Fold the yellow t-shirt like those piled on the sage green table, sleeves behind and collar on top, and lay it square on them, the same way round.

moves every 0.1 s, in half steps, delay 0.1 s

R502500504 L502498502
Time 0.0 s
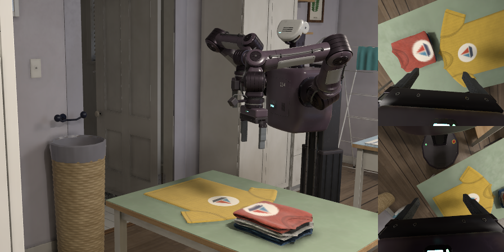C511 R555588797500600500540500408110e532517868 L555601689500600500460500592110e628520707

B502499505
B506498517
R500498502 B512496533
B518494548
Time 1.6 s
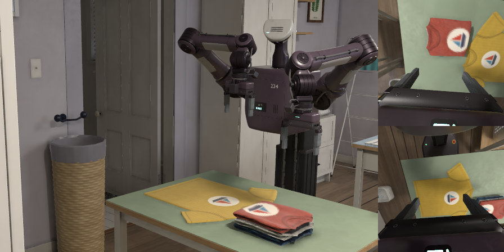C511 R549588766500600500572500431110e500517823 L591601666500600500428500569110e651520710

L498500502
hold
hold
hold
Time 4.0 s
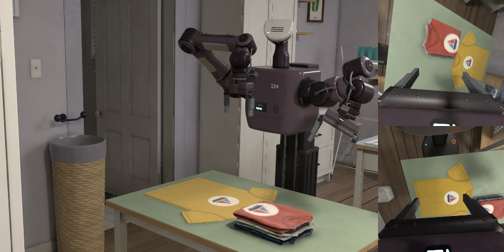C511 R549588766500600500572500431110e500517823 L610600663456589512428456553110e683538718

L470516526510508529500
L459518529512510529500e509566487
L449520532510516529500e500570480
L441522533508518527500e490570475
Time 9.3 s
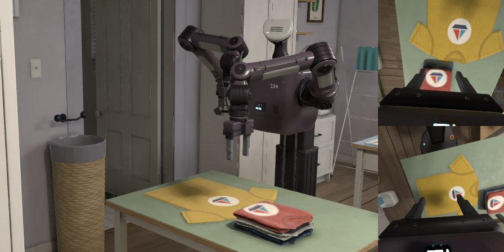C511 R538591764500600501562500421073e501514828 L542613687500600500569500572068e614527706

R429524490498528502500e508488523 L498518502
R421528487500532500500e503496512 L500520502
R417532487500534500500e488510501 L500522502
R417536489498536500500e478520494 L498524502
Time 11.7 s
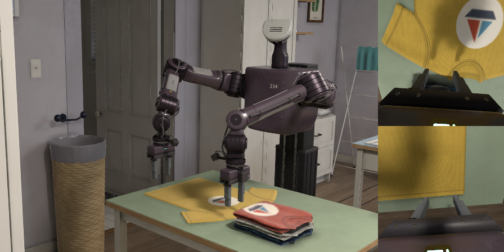C511 R472651753501600500431501428060e483549821 L540655687500600500569499572060e607551698

R500540502 L504526502
R500532502 L502522502
R502526502e499528490 L502518502
R502520500e499528492 L502512500
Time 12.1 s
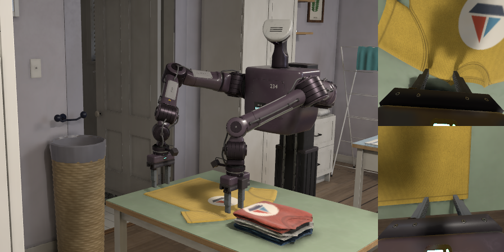C511 R472660753500600500431500428060e483554819 L541661687500600500569499572060e606555698

R502514502e501524490 L502508500
R502506502 L502504502
hold
hold
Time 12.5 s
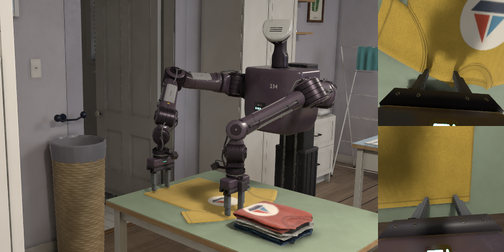C511 R472663753500600500431500428060e482558819 L541663687500600500569500572060e605556698

hold
hold
hold
R502498502
L502498500
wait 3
R502500502 L502502502
R504504502 L502504502
R502506502 L502506500
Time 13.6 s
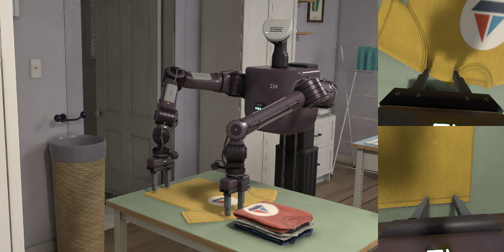C511 R472663753500600500431500428060e482558819 L541663687500600500569500572060e605556698

R502506502 L502506500
R502504502 L502504502
R502504502 L502504502
R502504500 L502504502
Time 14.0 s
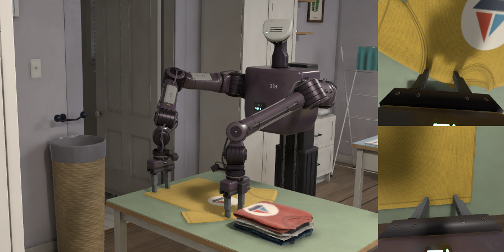C511 R472664753500600500431500428060e482558819 L541664687500600500569499572060e605557698

R502504500 L502506502
R502504502
L502504502
hold
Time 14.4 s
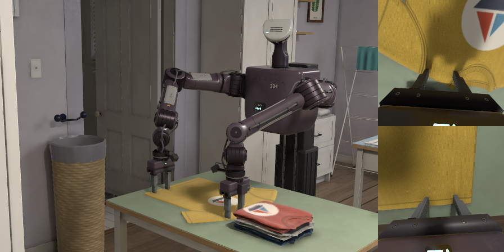C511 R472665753500600500431500428060e482559818 L541665687500600500569500572060e605558698

hold
R502504502500500500493 L502504502500500500493
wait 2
R502504502500500500504 L502506502500500500504
L502506500500500500493
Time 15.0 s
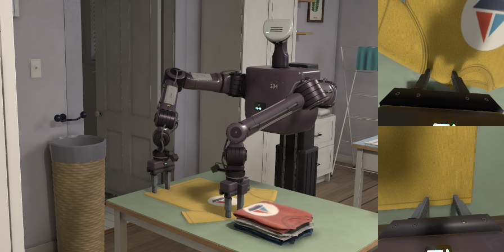C511 R472665753500600500431500428058e482559818 L541665687500600500569500572053e605558698

R502504502500500500493
hold
L502506502498500500504
R502504502500500500504 L504506502498500500493
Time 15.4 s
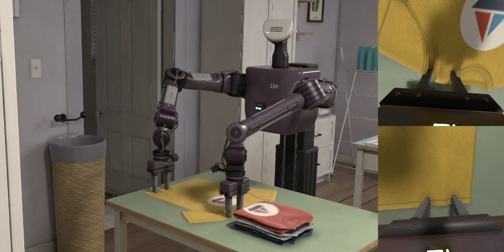C511 R472665753500600500431500428054e482559818 L541665687500600500569500572046e605558698

R502504502500500500504 L504506502500500500500
R502504502500500500504 L502506500500500500493
L502504500500500500504
R502504502500500500504 L504506502500500500504
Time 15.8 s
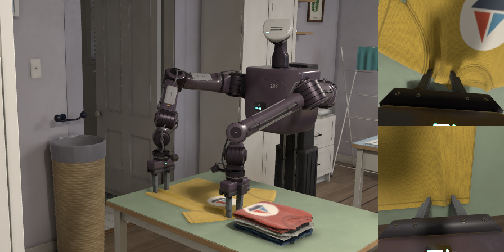C511 R472665753500600500430500428048e482559818 L541665687500600500569500572040e605558698

L504506502500500500504
R502504502500500500493
L502504500500500500504
L502504500500500500504
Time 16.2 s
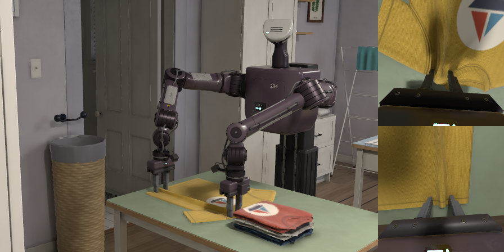C511 R472665753500600500430500428042e482559818 L541665687500600500569500572029e605558698

R502504502500500500504 L502506500500500500504
R502504502500500500504 L502506500500500500504
R502504502500500500504 L502506500500500500504
L504506502498500500504
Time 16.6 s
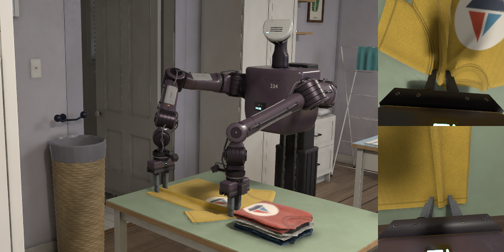C511 R472665753500600500430500428034e482559818 L540665687500600500570500572018e605558698

L504506502498500500504
R502504502500500500493 L504506500500500500504
L502506500500500500504
R502506502500500500493 L502506500500500500504
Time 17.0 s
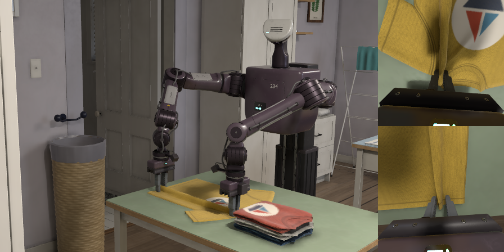C511 R472665753500600500430499428022e482559818 L541665687500600500570500572007e605558698

L502508500500500500504
R502504502502500500494 L504508500500500500504
L504506502500500500504
R500504502500500500497
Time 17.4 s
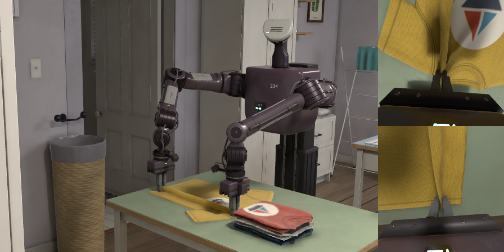C511 R472665753500600500430500428009e483559818 L541665687500600500570500572004e605558698

L504508500
R500506502500500500497
hold
L504506500
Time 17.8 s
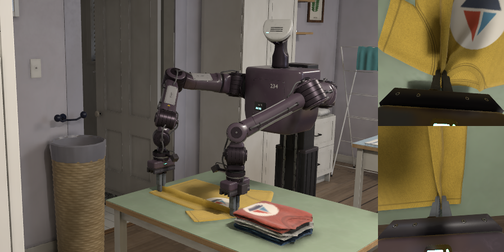C511 R472665753500600500430500428004e483559818 L540665687499600500570500572004e605558698

R500504502500500500504
L504508500
R500506502
hold
L504506500
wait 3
R502504502
hold
L504508502
R500506502
L504506500
hold
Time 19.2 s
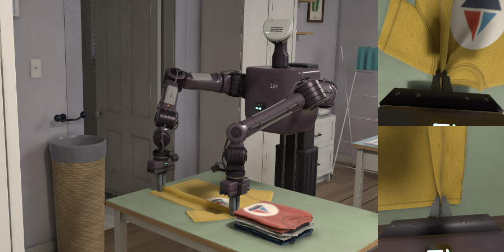C511 R472665753500600500430500428004e482559818 L541665687500600500570501572004e605558698

hold
R500502502 L504502500
R500496502 L504496500
R500488502 L502490500
R502482502 L502482502
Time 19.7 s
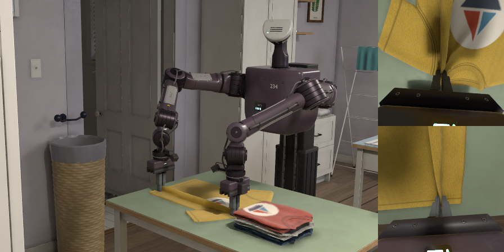C511 R472665753500600500430500428004e482559818 L541665686500600500570500572004e605558698

R502476502498500500500 L504474502498498502500
R502470502498500502500 L504470500
R500466502 L502468500
R498464500 L500464500498500500500
